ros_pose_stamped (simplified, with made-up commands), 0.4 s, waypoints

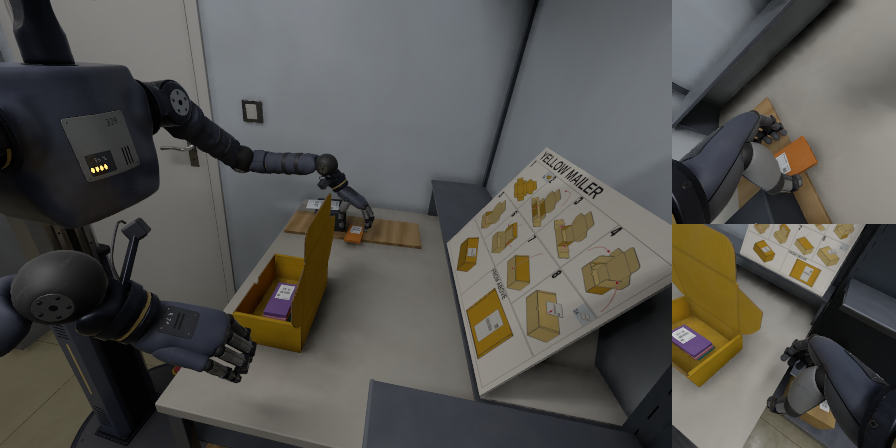R 462 -201 170, -9 33 -94, 97 26 0, 59, tips 15 10 124, 21 84 125, 4 84 125, -13 85 121, -28 87 109. L 538 451 61, 0 0 -100, -100 -1 0, 66, tips 15 -7 124, 21 -87 126, 4 -88 125, -12 -88 121, -27 -90 109. Base. Camera 702 -479 564, -21 86 -47, 97 26 4
right_pose: {position: {x: 0.4620, y: -0.2006, z: 0.1696}, orientation: {x: -0.600, y: -0.781, z: -0.105, w: 0.137}}
right_gripper: {position: 0.0593}
right_thumb: {thumb_x: 0.0146, thumb_y: 0.0098, thumb_z: 0.1245}
right_index: {index_x: 0.0210, index_y: 0.0843, index_z: 0.1253}
right_middle: {middle_x: 0.0042, middle_y: 0.0839, middle_z: 0.1251}
right_ring: {ring_x: -0.0126, ring_y: 0.0848, ring_z: 0.1212}
right_little: {little_x: -0.0276, little_y: 0.0869, little_z: 0.1095}
left_pose: {position: {x: 0.5379, y: 0.4511, z: 0.0610}, orientation: {x: 0.710, y: -0.704, z: 0.002, w: 0.000}}
left_gripper: {position: 0.0661}
left_thumb: {thumb_x: 0.0152, thumb_y: -0.0065, thumb_z: 0.1244}
left_index: {index_x: 0.0207, index_y: -0.0874, index_z: 0.1257}
left_middle: {middle_x: 0.0039, middle_y: -0.0877, middle_z: 0.1255}
left_ring: {ring_x: -0.0125, ring_y: -0.0880, ring_z: 0.1215}
left_little: {little_x: -0.0271, little_y: -0.0904, little_z: 0.1088}
base: {forward: 0.0000, left: 0.0000, turn_left: 0.000}

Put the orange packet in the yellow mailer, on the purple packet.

right_gripper: {position: 0.0590}
right_thumb: {thumb_x: 0.0146, thumb_y: 0.0097, thumb_z: 0.1245}
right_index: {index_x: 0.0209, index_y: 0.0838, index_z: 0.1253}
right_middle: {middle_x: 0.0042, middle_y: 0.0841, middle_z: 0.1251}
right_ring: {ring_x: -0.0126, ring_y: 0.0850, ring_z: 0.1212}
left_pose: {position: {x: 0.5405, y: 0.4543, z: 0.0270}, orientation: {x: 0.718, y: -0.696, z: 0.002, w: 0.000}}
left_gripper: {position: 0.0660}
left_thumb: {thumb_x: 0.0153, thumb_y: -0.0063, thumb_z: 0.1244}
left_index: {index_x: 0.0207, index_y: -0.0870, index_z: 0.1257}
left_middle: {middle_x: 0.0039, middle_y: -0.0881, middle_z: 0.1255}
left_ring: {ring_x: -0.0124, ring_y: -0.0884, ring_z: 0.1214}
left_little: {little_x: -0.0270, little_y: -0.0904, little_z: 0.1092}
base: {forward: -0.0001, left: 0.0000, turn_left: 0.000}
